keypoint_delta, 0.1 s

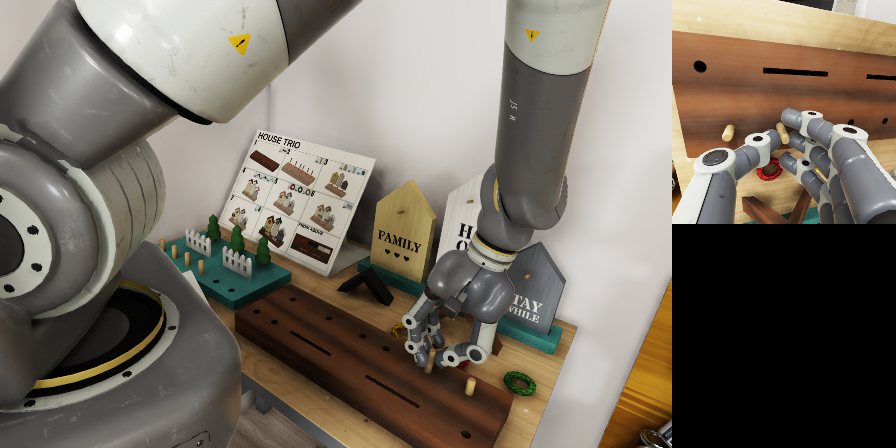R 187 411 528, -20 97 12, -77 -24 59, 6, tips 0 -15 175, 30 5 176, 0 14 179, -30 5 176. Base. Camera 492, 3 38 93, 100 -8 0

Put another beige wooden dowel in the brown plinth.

R500502500495498504505501497t500507498i500500500m500488495r500500500 B500500500
